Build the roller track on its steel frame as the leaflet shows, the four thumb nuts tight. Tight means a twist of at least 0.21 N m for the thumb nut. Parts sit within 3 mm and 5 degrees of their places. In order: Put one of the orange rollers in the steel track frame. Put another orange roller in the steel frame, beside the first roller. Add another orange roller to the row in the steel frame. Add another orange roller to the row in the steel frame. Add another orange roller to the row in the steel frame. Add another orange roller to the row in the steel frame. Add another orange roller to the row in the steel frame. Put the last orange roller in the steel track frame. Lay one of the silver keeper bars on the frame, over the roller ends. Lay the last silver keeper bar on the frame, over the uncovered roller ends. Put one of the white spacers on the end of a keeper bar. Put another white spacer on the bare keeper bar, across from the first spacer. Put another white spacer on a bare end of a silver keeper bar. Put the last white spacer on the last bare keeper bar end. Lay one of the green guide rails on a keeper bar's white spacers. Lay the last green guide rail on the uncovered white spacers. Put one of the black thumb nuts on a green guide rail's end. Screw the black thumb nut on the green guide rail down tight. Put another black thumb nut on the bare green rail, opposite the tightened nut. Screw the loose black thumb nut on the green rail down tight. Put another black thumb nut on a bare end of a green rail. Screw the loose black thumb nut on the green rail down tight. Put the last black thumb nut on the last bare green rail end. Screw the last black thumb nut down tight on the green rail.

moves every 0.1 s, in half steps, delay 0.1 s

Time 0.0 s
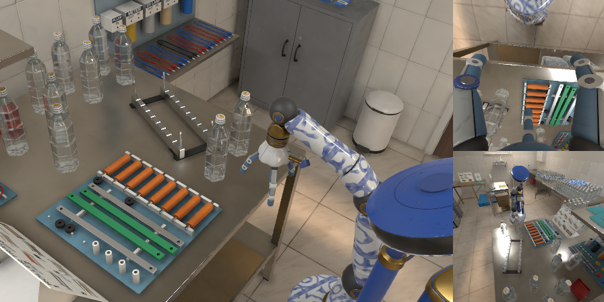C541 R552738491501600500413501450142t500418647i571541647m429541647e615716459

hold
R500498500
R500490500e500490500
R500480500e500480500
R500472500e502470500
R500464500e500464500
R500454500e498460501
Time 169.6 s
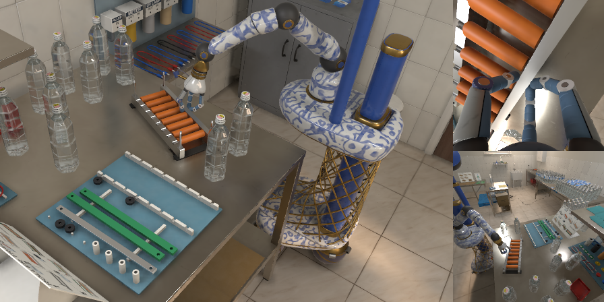C541 R488787638479597487581525554015t500474646i507508639m493508639e571683647

R502460500500496500500t500494501i523509507m477509507
R502430500504482501500t500498500i514505504m485505504
R502404500508466502500t500501500i505501501m495502501
R502386500512450503500t500501500
R504378501516438504500m501499500
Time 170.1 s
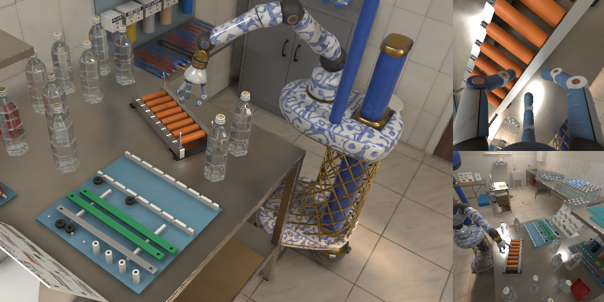C541 R488773638480597487573524564049t500468646i528516646m472517646e575678649

R505374503517428504500
R507374504517424504500
R511376507516422504500
R515378508516424504500
R520382511514432502500
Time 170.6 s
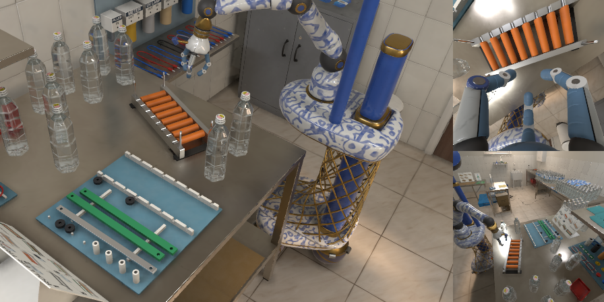C541 R490737639483598489511513599047t500468646i528516646m473516646e582670656

R524394512512446501500
R524424512506464500500
R524454512504478499500
R515478506
hold
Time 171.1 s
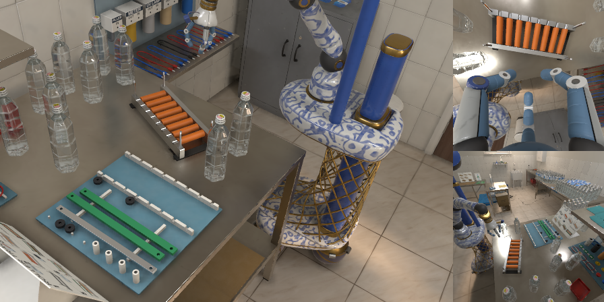C541 R496716642486599491474505596047t500468646i528516646m473516646e584667659

R500500500
hold
hold
B494500500
B484499500
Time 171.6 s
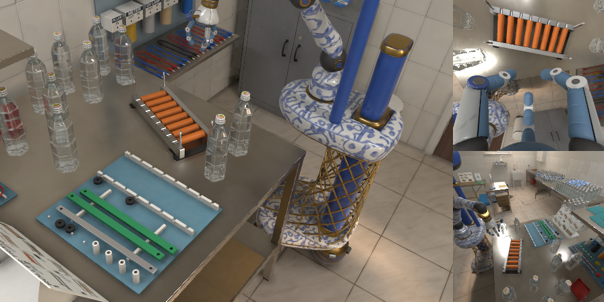C541 R496716642486599491474505596047t500468646i528516646m473516646e584667659

B473499500
B463499500
B454498499
B446498499
B439498499
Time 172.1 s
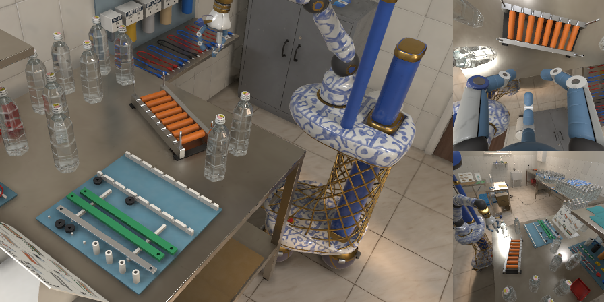C541 R509716633487599491474505596047t500468646i528516646m473516646e598667651

B436498500
B433497500
B433497499
B434498499
R500500500 B438498499
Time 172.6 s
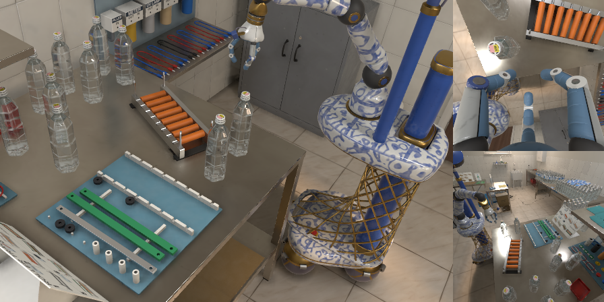C541 R538716616486599491474505597047t500468646i528516646m473516646e627667633

B444498499
B451498500
B462498500
B471499500
B482500500
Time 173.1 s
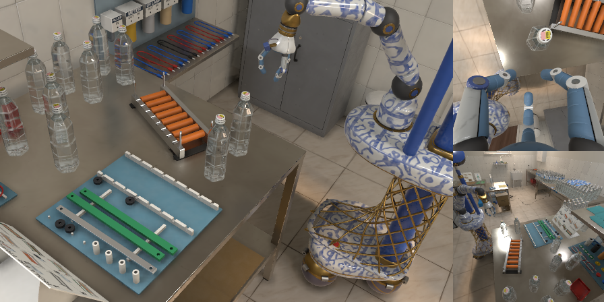C541 R563716600486599491475505597047t500468646i528516646m473516646e653667616

hold
B500502500
B501506500
B501510500
B501514500
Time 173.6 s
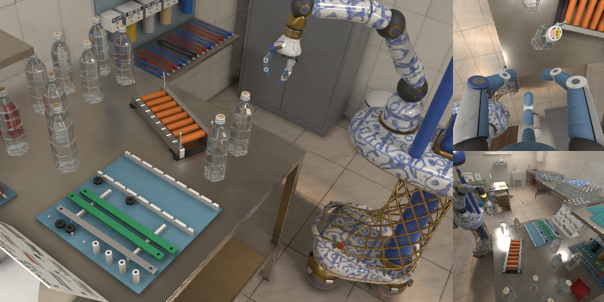C541 R565716597486599491475505597047t500468646i528516646m473516646e653667613

B502517499
B502521499
B502525500
B502528500
B502531499
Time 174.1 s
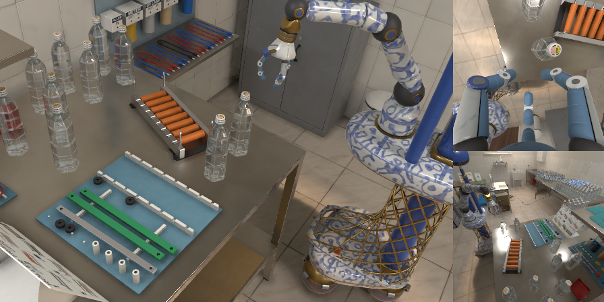C541 R559716590486599491475505597047t500468646i528516646m473516646e647667607

B502534499
B502537499
B502541499
B502543499
B503545499
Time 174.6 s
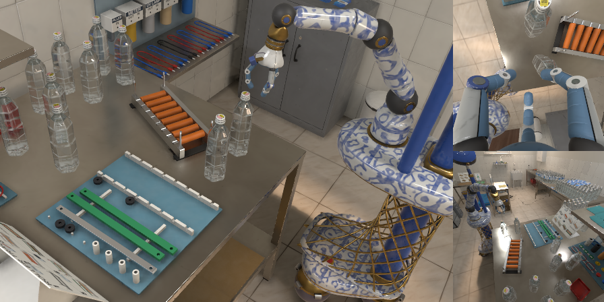C541 R545716574486599491475505597047t500468646i528516646m473516646e632667588

B503546499
B503548499
B503549499
B503552499
B503552499
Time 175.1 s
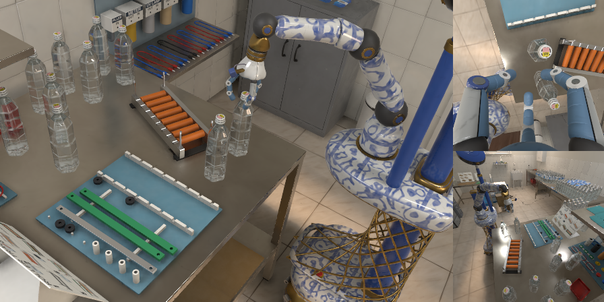C541 R531716556486599491475505597047t500468646i528516646m473516646e620667572

B503551499
B503553499
B503553499
B503552499
B504552499
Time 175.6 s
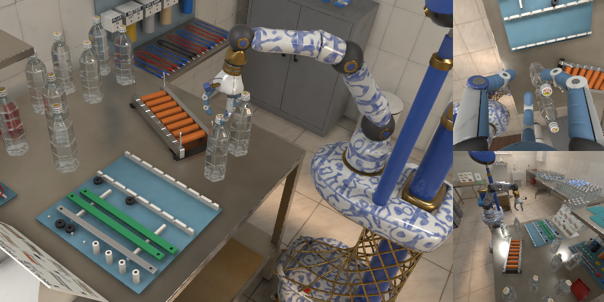C541 R513716535486599491476505597047t500468646i528516646m473516646e602667551

B503550499
B503550499
B503548499
B503546499
B503545499
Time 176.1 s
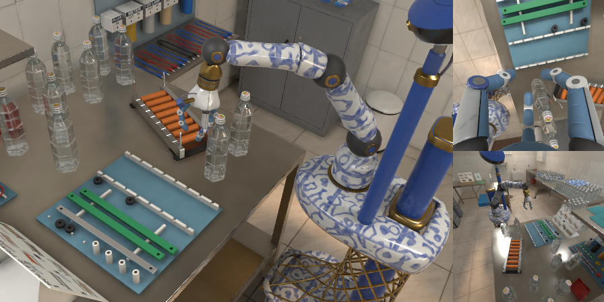C541 R496716514486599491476505597047t500468646i528516646m473516646e585667530

B503542499
B502539499
B502537499
B502535500
B502531500
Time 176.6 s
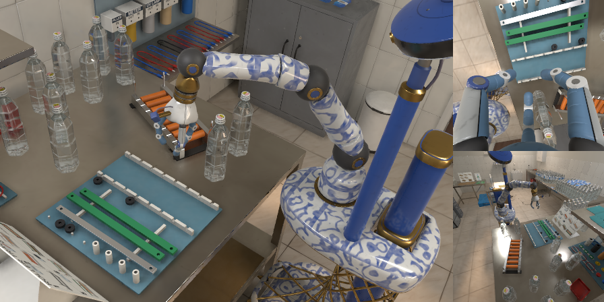C541 R481716496486599491476505597047t500468646i528516646m473516646e569667510

B502528499
B501525499
B501521500
B501518500
B501513500
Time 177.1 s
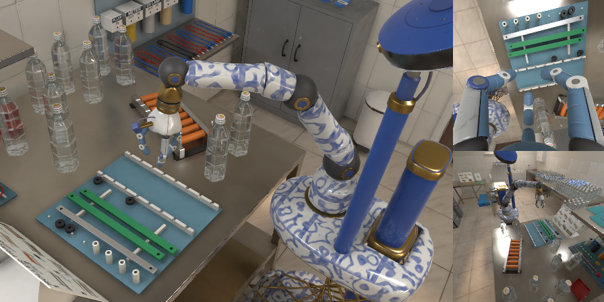C541 R473716486486599491477505597047t500468646i528516646m473516646e562667502

B501510500
B500506500
hold
hold
B500501500
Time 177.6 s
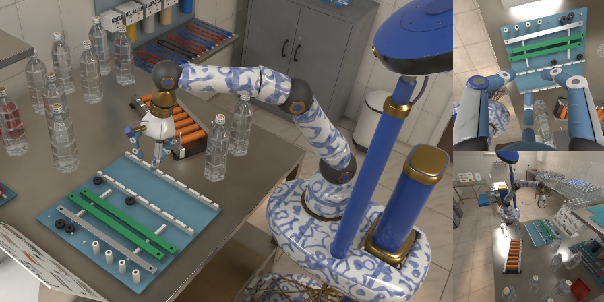C541 R470716483486599491477505597047t500468646i528516646m473516646e559667498

B501502500
B501503500
B500504500
B500505500
B500506500
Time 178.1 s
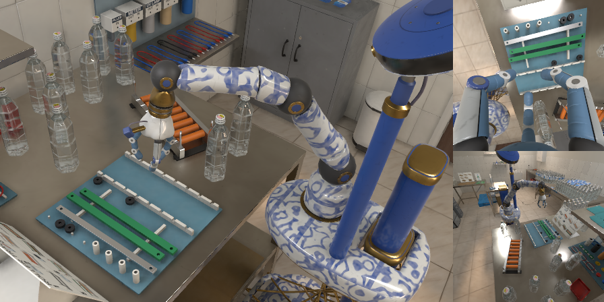C541 R469716482486599491477505597047t500468646i528516646m473516646e558667497

B500507499
B501508499
B501508500
B500509500
B500509500
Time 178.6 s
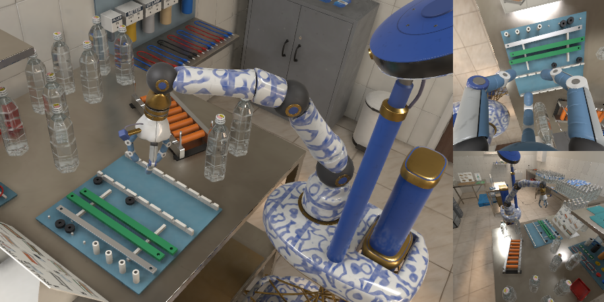C541 R467716479486599491477505597047t500468646i528516646m473516646e556667494

B501509500
B501510500
B501511500
B501511500
B500511500
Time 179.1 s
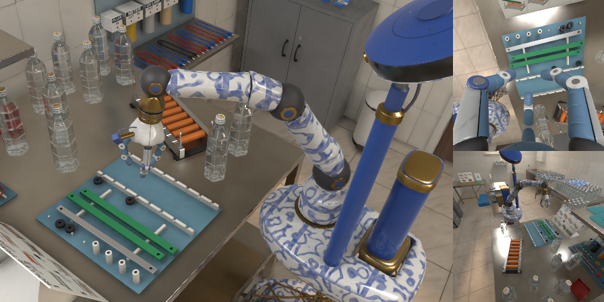C541 R463716475486599491477505597047t500468646i528516646m473516646e552667490

B500511499
B501511499
B501511500
B501511500
B500510500
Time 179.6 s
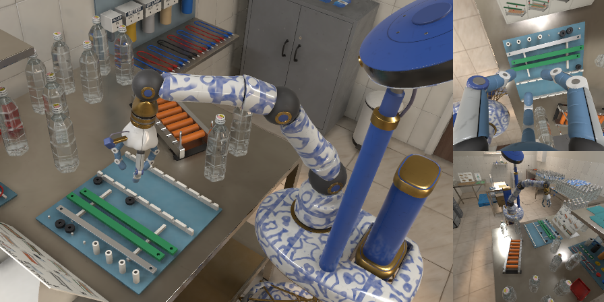C541 R460716471486599491477505597047t500468646i528516646m473516646e549667486

B500510500
B501509500
B501509500
B500509500
B500508500
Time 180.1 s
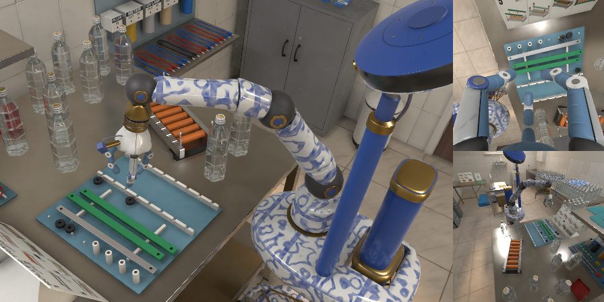C541 R456716467486599491477505597047t500468646i528516646m473516646e545667481

B501507500
B501507499
B500506499
B500504500
B500504500
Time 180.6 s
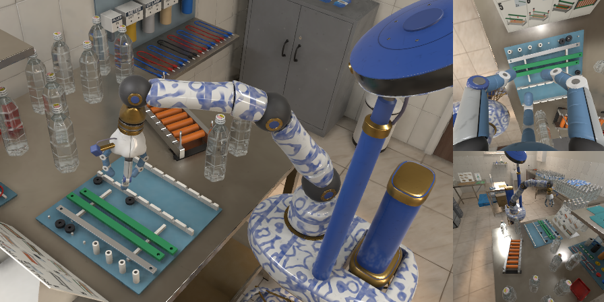C541 R454716464486599492477505597047t500468646i528516646m473516646e543667479

hold
B500502500
hold
hold
hold
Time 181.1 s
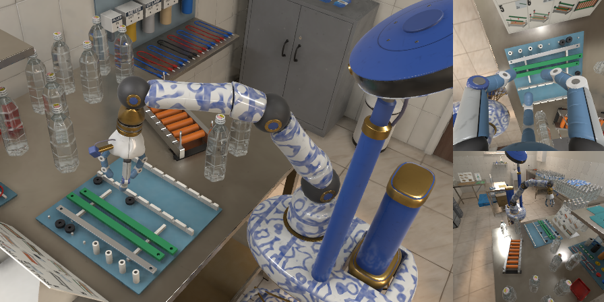C541 R453716463486599491477505597047t500468646i528516646m473516646e542667478

hold
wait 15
B499502501
B497509503
B493518505
B491525507
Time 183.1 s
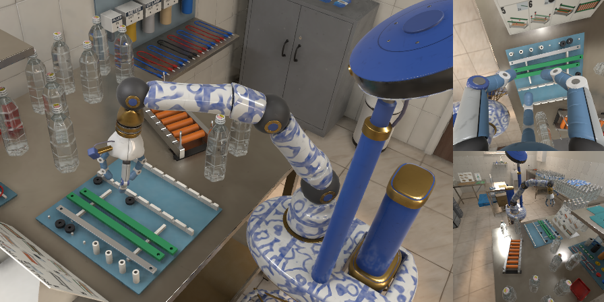C541 R452716458486599491476505597047t500468646i528516646m473516646e541667473

B490526508
B491523507
B494517505
hold
hold
